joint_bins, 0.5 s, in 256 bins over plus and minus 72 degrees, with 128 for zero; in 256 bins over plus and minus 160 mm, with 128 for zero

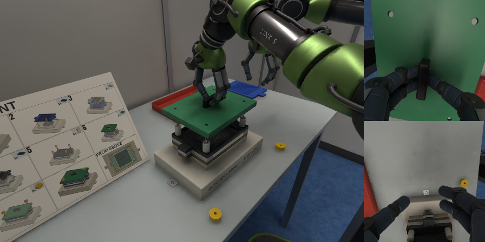R joints -2 -34 133 -16 -63 -154, 312 -239 200, 0 0 -100, -94 35 0, 43, tips 0 -31 145, 12 29 146, -12 30 147. L joints -39 -5 114 -12 -76 -161, 398 -10 211, -8 3 -100, 94 -32 -9, 7, tips 0 11 144, 12 -13 146, -12 -13 146. Torso joints 845. Base. Camera 223 491 467, 40 -75 -53, -89 -45 -4

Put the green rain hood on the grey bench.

128 128 128 128 128 128 88 128 128 128 128 128 128 128 128 128 152 125 135 109 116 157 0 128 128 128 128 128 128 128 128 128 128 128 128 128
